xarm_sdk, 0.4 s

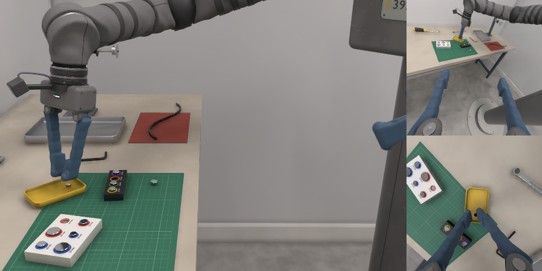R 640 -380 44, 19 4 -98, 24 -97 0, 12. L 397 109 223, 14 -85 -51, -97 -21 9, 124. Camera 947 347 409, -62 -69 -37, -75 67 0
right.set_servo_cartesian([640.2, -379.9, 44.1, 179.8, -11.0, 14.1])
right.set_gripper_position(85)
left.set_servo_cartesian([397.3, 109.4, 222.6, 169.8, -58.9, -69.0])
left.set_gripper_position(850)

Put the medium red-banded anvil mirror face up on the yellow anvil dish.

right.set_servo_cartesian([651.9, -300.6, 75.6, 180.2, -19.2, 13.4])
right.set_gripper_position(123)
